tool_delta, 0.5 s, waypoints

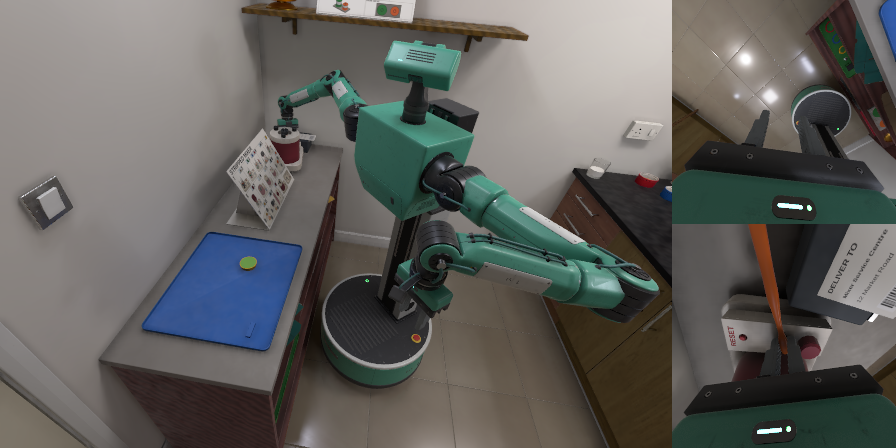R -218 809 1731, 6 98 -18, 95 0 32, 11. L 206 585 418, 0 100 1, -52 0 85, 42. Base. Camera 900, 4 63 77, 100 -7 0

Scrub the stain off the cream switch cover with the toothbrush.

R494500502500500500490 L500501500500500500500 B500500500
